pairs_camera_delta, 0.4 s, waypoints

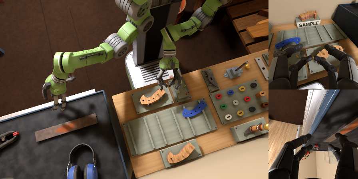R -390 42 945, -49 58 65, 61 76 -23, 65, tips 18 -12 146, 18 69 147, -18 52 147, -18 -9 146. L 173 -18 1019, 3 94 33, -100 3 0, 60, tips 18 38 147, 18 -38 147, -18 -8 144, -18 8 144. Base. Camera 1082, -1 -29 -96

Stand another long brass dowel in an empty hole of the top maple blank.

R: position x=-1 y=+1 z=+1 grip=-1 thumb thumb_x=-1 thumb_y=+0 thumb_z=+0 index index_x=+0 index_y=+0 index_z=+0 middle middle_x=+0 middle_y=+0 middle_z=+0 ring ring_x=+0 ring_y=+0 ring_z=+0 | L: position x=-25 y=+15 z=+4 rotation rx=+0.1 ry=-0.4 rz=+0.1 grip=-1 thumb thumb_x=+0 thumb_y=+0 thumb_z=+0 index index_x=+0 index_y=+0 index_z=+0 middle middle_x=+0 middle_y=+13 middle_z=-7 ring ring_x=+0 ring_y=-14 ring_z=-7 | base forward=+0 left=+0 turn_left=+0.0
